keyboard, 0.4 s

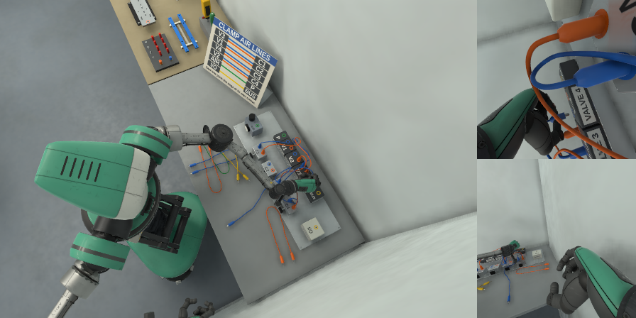R -116 1103 -62, 25 71 66, 97 -19 -17, 13, tips 17 27 107, 17 67 108, 6 43 74, -10 41 66, -22 39 60. L 342 1324 443, 45 40 80, -88 7 46, 1, tips 17 -34 106, 19 -56 108, 6 -45 62, -10 -44 55, -22 -42 50. Base. Camera 1425, 0 93 37, 100 0 0

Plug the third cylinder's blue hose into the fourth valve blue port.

L> f9 x1
